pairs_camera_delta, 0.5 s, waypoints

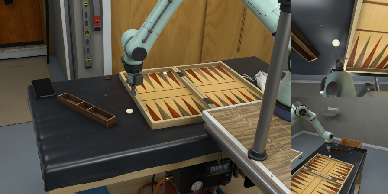R -45 -9 1303, -2 89 46, 80 -26 54, 40. Camera 670, 3 -89 -46

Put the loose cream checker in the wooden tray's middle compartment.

position x=-18 y=+19 z=+2 rotation rx=-0.2 ry=-1.3 rz=-0.7
